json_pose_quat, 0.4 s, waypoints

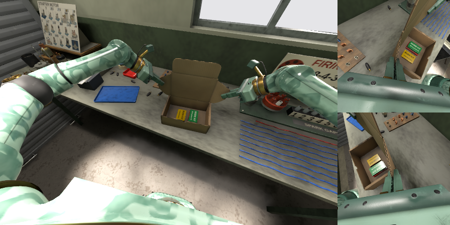R 583 -152 156, 29 63 -72, 90 -43 -1, 2. L 598 151 169, 24 -66 -71, -93 -36 2, 3. Base. Camera 154 16 511, 61 13 -78, 22 -98 0
{"right": {"position": [0.583, -0.152, 0.156], "rotation": [0.204, -0.785, -0.493, -0.315], "gripper": 0.002}, "left": {"position": [0.598, 0.151, 0.169], "rotation": [0.221, 0.764, -0.521, 0.310], "gripper": 0.003}, "base": [0.000, 0.000, 0.000]}

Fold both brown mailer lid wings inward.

{"right": {"position": [0.559, -0.130, 0.156], "rotation": [0.102, -0.894, -0.248, -0.358], "gripper": 0.004}, "left": {"position": [0.574, 0.134, 0.168], "rotation": [0.122, 0.883, -0.281, 0.356], "gripper": 0.004}}
